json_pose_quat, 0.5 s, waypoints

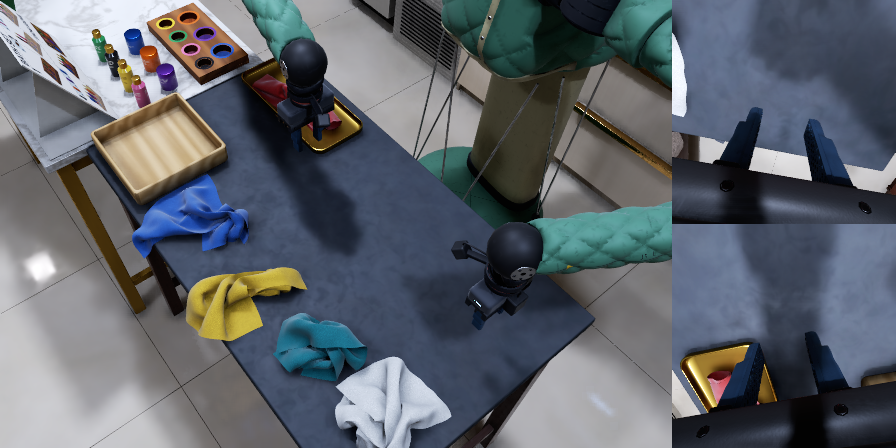R 668 82 131, 0 0 -100, 99 13 0, 41. L 590 600 106, 0 0 -100, -99 -12 0, 42. Base. Camera 1094 902 1104, -30 -50 -81, -86 52 0
{"right": {"position": [0.668, 0.082, 0.131], "rotation": [0.000, 0.661, 0.750, -0.003], "gripper": 0.041}, "left": {"position": [0.590, 0.600, 0.106], "rotation": [0.001, 0.749, -0.663, 0.000], "gripper": 0.042}, "base": [0.000, 0.000, 0.000]}

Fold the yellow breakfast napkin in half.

{"right": {"position": [0.679, 0.130, 0.132], "rotation": [0.001, 0.661, 0.750, 0.000]}, "left": {"position": [0.590, 0.601, 0.106]}}
